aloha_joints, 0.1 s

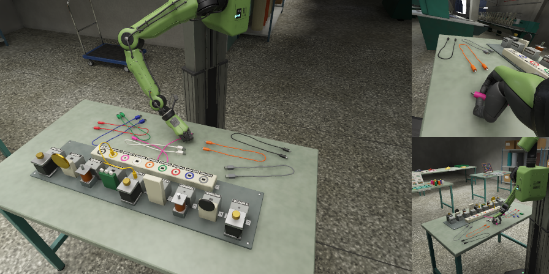R joints -57 49 95 10 70, 179 -359 -4, 10 38 -92, 99 -16 4, 4, tips 18 32 106, 18 58 108, 7 43 74, -10 40 66. Torso joints 808. Base. Camera 926 -896 796, -57 49 -66, 66 75 -1
[-0.994, 0.863, 1.665, 0.181, 1.217, 0.04, 0.018, 0.032, 0.106, 0.018, 0.058, 0.108, 0.007, 0.043, 0.074, -0.010, 0.040, 0.066, 0.808, 0.000, 0.000, 0.000]

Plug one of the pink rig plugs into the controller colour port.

[-0.993, 0.863, 1.660, 0.188, 1.217, 0.00, 0.018, 0.037, 0.104, 0.019, 0.053, 0.105, 0.007, 0.043, 0.071, -0.010, 0.040, 0.063, 0.808, 0.000, 0.000, 0.000]
